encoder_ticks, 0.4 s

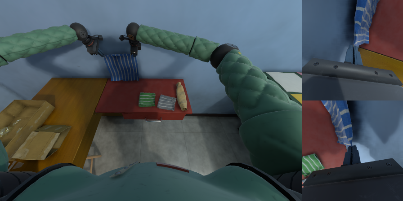R joints 84 16 -83 87 61 -79 -20, 906 131 1030, 44 13 -89, 90 -1 44, 2. L joints 93 59 -95 95 85 -60 -55, 906 383 1029, 43 -20 -88, -90 2 -44, 2. Torso joints 682. Base. Head 0 52. Camera 141 5 1433, 61 0 -79, 0 -100 0
3004,2230,1109,3036,2747,1151,1822,2,3110,2718,963,3134,3012,1370,1418,2,682,0,0,2048,2047,2635

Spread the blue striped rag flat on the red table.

2989,2245,1095,3095,2703,1152,1871,1,3097,2755,954,3195,2965,1405,1456,0,682,0,0,2048,2049,2634
